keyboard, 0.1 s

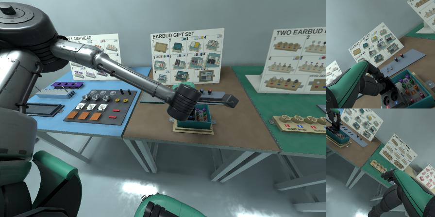R 471 187 -42, 0 100 0, 15 0 99, 96, tips 15 -12 123, 21 106 124, 4 106 125, -13 107 122, -28 104 102. L 78 311 325, 10 94 31, -13 32 -94, 0, tips 15 -39 124, 24 -53 126, 6 -53 125, -10 -43 56, -22 -42 51. Base. Camera 422, -6 72 69, 100 8 0

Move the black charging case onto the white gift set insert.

L> f6 s1
